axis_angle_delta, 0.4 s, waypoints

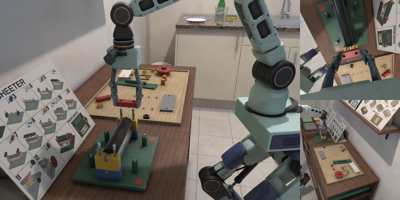R 553 34 167, -1 1 -100, 96 -29 -1, 67. Base. Camera 550 827 548, -8 -90 -44, -100 10 -1

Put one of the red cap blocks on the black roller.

position: 0.2 0.0 -0.6; rotation: 0.35 -0.88 0.32 0.2; gripper: 5.4
base: 0.0 0.0 0.0
